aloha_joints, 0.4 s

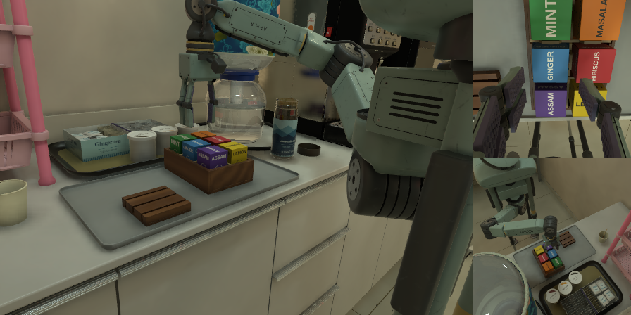R joints 43 115 -69 99 -62 105 -121, 663 98 162, 0 0 -100, 9 -100 0, 60. Torso joints 618. Base. Camera 7 464 320, 76 -56 -33, -58 -81 5
[0.753, 1.999, -1.200, 1.722, -1.079, 1.836, -2.115, 0.50, 0.618, 0.000, 0.000, 0.000]

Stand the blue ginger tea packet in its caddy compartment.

[0.867, 2.026, -1.090, 1.778, -1.001, 1.894, -2.112, 0.78, 0.618, 0.000, 0.000, 0.000]
